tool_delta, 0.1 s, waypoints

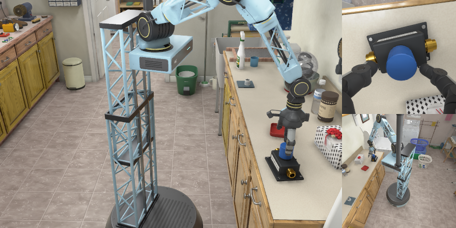R 485 827 1268, 0 100 1, 20 -1 98, 74, tips 0 -50 176, 30 122 160, 0 47 178, -30 122 160. Base. Camera 962, -1 47 88, 100 2 0

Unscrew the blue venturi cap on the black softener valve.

R500502505501500572501t500500499i500504497m500501500r500504497 B500500500
